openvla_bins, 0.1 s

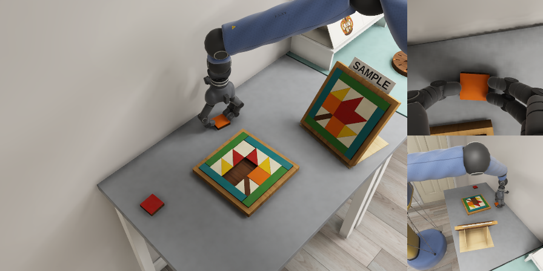R 62 -56 1437, 5 67 74, 85 -42 31, 44, tips 0 -36 160, 15 31 160, -15 31 160. Base. Camera 1045, -6 -67 -74

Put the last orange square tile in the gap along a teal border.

128 126 126 128 128 128 49 128 128 128 128 128 128 128 128 128 128 128 128
